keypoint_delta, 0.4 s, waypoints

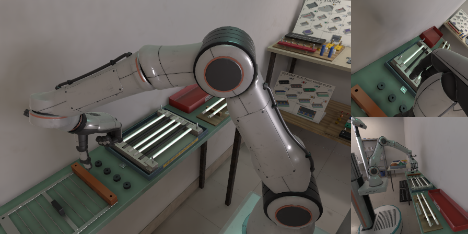R -253 599 646, 1 100 1, 44 -1 90, 65, tips 22 6 177, 21 123 178, 9 62 105, -14 57 94, -30 55 85. Base. Camera 1570, -1 58 81, 100 2 0

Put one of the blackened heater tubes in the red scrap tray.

R535499551527500518471500485t500516500i500480500m500500500r500500499l500500500 B500500500
